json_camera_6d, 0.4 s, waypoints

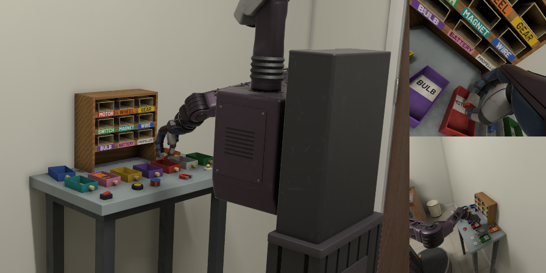R -116 52 1719, -16 93 33, -62 -35 70, 20, tips 13 22 104, 20 55 105, 5 55 105, -8 35 47, -18 35 43. Base. Camera 1297, 5 -98 -20
{"arm": {"position": [-0.116, 0.052, 1.719], "rotation": [-0.770, 0.091, -0.631, -0.618, -0.353, 0.703], "gripper": 0.020, "thumb": [0.013, 0.022, 0.104], "index": [0.020, 0.055, 0.105], "middle": [0.005, 0.055, 0.105], "ring": [-0.008, 0.035, 0.047], "little": [-0.018, 0.035, 0.043]}, "base": [0.000, 0.000, 0.000]}

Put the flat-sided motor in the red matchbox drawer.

{"arm": {"position": [-0.115, 0.070, 1.722], "rotation": [-0.769, 0.091, -0.633, -0.619, -0.352, 0.702], "gripper": 0.006, "thumb": [0.014, 0.035, 0.101], "index": [0.019, 0.048, 0.103], "middle": [0.005, 0.051, 0.103], "ring": [-0.009, 0.035, 0.047], "little": [-0.018, 0.035, 0.043]}, "base": [0.000, 0.000, 0.000]}
